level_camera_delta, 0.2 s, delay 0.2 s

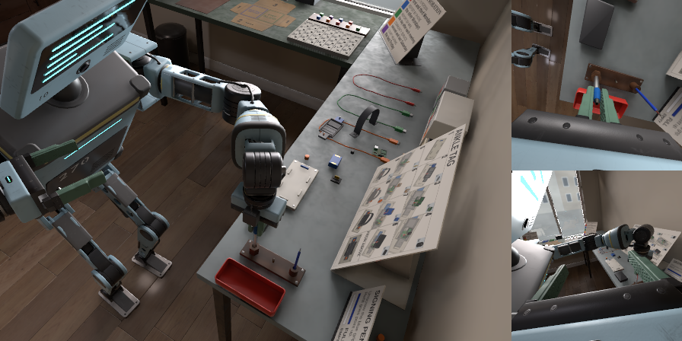R -284 446 401, 73 7 68, 68 -12 -72, 110. L 34 685 422, 0 100 -1, 89 0 -45, 13. Camera 806, 4 75 66, 100 -5 0

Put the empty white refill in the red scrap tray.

R500500500 L500455500500489500496
